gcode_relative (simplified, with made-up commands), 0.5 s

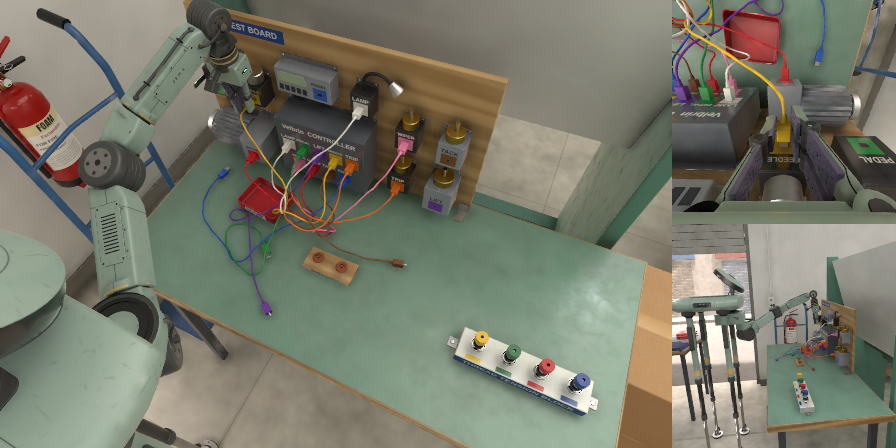R 833 176 240, 11 -1 -99, -1 100 -1, 17. Base. Camera 160 -480 1008, 48 30 -83, 45 -89 -6

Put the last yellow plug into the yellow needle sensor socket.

G91 G1 X18.9 Y0.2 Z0.0 A0.4 B-0.3 C0.0 S0.2
M100 (base) -0.3 0.0 0.0
